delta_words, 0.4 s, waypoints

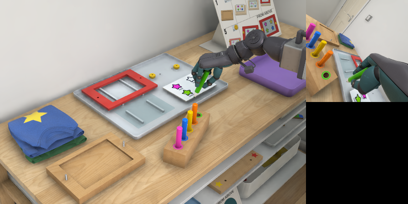R 183 705 1148, -28 96 10, -96 -28 3, 10, tips 14 34 122, 21 59 122, 4 59 123, -9 31 78, -18 32 70. Base. Camera 842, 2 56 83, 100 -3 0

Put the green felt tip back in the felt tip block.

R left 10 up 12 near 67 tipnear 4 ccw 6 tipright 16 close 10t502510497i500492498m500501500r500500500l501500500 B500500500
